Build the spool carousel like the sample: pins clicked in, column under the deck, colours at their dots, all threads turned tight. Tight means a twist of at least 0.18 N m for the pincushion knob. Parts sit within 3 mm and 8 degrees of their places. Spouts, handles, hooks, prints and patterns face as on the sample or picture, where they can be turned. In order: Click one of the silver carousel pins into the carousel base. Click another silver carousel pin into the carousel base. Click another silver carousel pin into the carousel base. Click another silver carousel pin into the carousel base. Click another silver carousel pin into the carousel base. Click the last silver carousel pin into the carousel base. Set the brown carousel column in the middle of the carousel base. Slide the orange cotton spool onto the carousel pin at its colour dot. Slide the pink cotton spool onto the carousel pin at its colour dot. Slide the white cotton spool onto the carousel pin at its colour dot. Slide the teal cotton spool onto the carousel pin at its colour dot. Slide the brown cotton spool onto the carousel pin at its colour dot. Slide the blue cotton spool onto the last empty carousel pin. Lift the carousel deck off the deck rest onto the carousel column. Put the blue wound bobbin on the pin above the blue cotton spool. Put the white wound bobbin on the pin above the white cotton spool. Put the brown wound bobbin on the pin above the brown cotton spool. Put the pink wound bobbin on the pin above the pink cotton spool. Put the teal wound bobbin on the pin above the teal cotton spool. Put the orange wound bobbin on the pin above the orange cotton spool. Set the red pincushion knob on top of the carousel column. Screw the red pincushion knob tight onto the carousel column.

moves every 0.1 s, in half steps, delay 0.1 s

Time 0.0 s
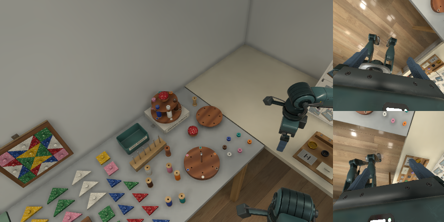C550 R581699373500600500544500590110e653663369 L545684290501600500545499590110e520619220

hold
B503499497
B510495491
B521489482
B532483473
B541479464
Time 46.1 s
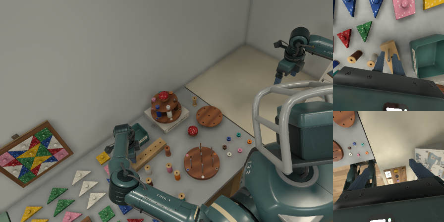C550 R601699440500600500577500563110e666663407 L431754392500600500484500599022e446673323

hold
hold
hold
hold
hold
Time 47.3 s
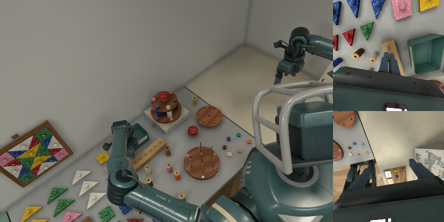C550 R602699440500600500577500563110e666663407 L431746392500600500484500599005e446670322

L572470506
L593482507
L599492508
L603500509502498500500e513478517
L603500509e516478523
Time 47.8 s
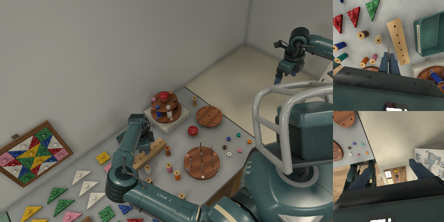C550 R601699440500600500577500563110e666663407 L452740393500600500484500599005e447663322

L603500509e520482528
L603500509e523484533
L603502509
L603504507
L598514506
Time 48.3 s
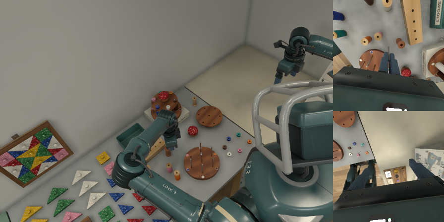C550 R601699440500600500577500563110e666663407 L476741395499600500483500599005e453658329

L588522506
L561530505
L534530504
L513520501
hold
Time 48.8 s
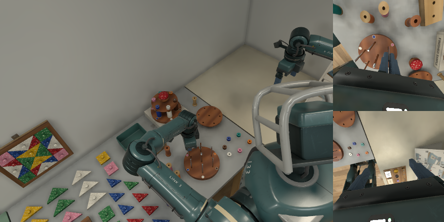C550 R601699440500600500577500563110e666663407 L496747396499600500483500599005e459659339

hold
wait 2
L505506503
L509512504
L509516502
L502516501
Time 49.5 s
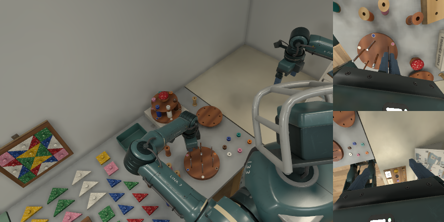C550 R601699440500600500577500563110e666663407 L497748396500600500483500599005e460661340

L500518500
L500522500
L502524500
L500524500
L500522500
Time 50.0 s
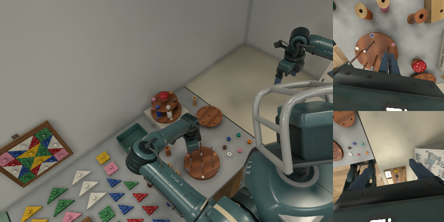C550 R602699440500600500577500563110e666663407 L498753397499600500483500599005e461663342

L500516500500500498500
hold
hold
L500508498
L500502498500500498517e500496498
Le502492500
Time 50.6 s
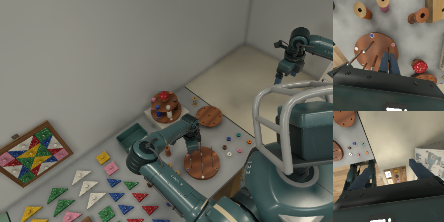C550 R602699440500600500577500563110e666663407 L498754397500600500483500599006e461664342

hold
hold
L498496500
L499480502
L499462502
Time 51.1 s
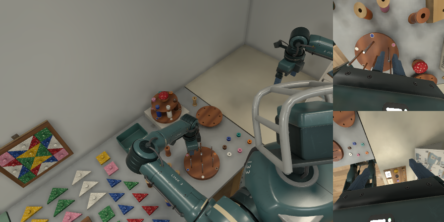C550 R601699440500600500577500563110e666663407 L497753397500600500483500599022e461663342

L489444505500504500500
L471438509500508500522
L444454516500514500500
L421480520500520500500
L409502523500524500500
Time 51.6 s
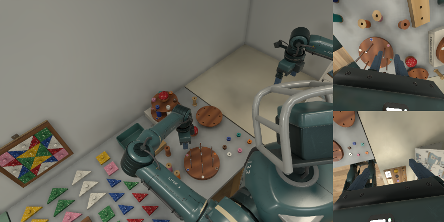C550 R602699440500600500577500563110e666663407 L489740399500600500491500600038e459658337

L411518525500524500500
L427540521500520500500
L446558516500516500500
L469556508500510500500
L488540503
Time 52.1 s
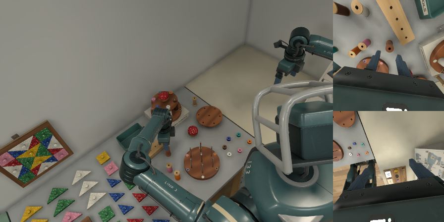C550 R601699440500600500577500563110e666663407 L471748405501600500508500600044e455667336

L498520500
L500508500500500502500
hold
hold
L502512501
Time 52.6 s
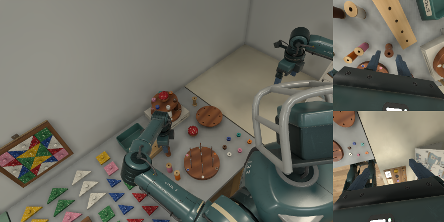C550 R601699440500600500577500563110e666663407 L469753405501600500510500599044e455671337

L505526503
L504540501
L502544500
L498538500
L500526500
